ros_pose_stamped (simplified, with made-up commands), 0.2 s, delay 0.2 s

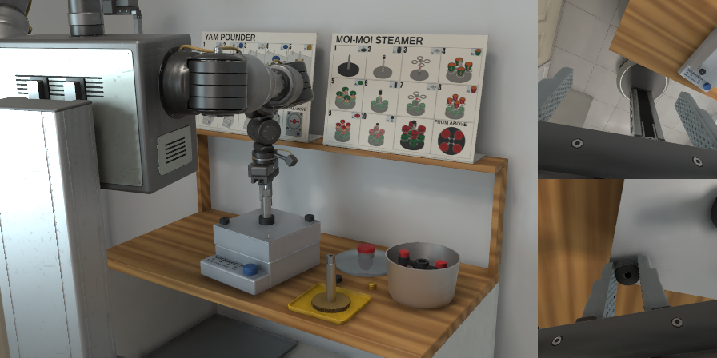R 618 -104 144, 0 -1 -100, -99 -10 0, 24. L 559 296 590, 0 0 -100, 0 -100 0, 110. Camera -964 -808 703, 88 39 -27, 39 -92 -3
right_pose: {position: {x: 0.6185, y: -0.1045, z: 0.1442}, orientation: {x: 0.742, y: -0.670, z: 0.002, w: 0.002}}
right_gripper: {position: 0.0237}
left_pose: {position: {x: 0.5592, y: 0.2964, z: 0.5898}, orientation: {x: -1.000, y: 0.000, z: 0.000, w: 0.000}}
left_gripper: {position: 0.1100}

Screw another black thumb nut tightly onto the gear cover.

right_pose: {position: {x: 0.6179, y: -0.1015, z: 0.1429}, orientation: {x: 0.377, y: -0.926, z: 0.002, w: -0.002}}
right_gripper: {position: 0.0000}
left_pose: {position: {x: 0.5593, y: 0.2972, z: 0.5897}, orientation: {x: -1.000, y: -0.001, z: 0.000, w: 0.000}}
